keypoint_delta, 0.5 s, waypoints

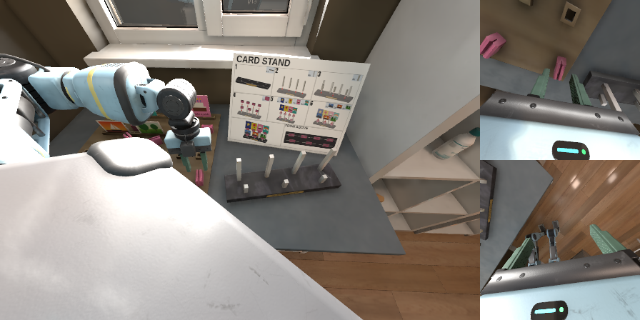R 362 195 -48, 0 100 1, 78 1 -62, 110. L -132 410 274, 2 98 -20, 99 0 11, 40. Base. Head 38 54. Camera 482, 0 81 59, 100 0 0

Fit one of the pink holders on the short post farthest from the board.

R500500500 L500536490501500498501501499 B500500500
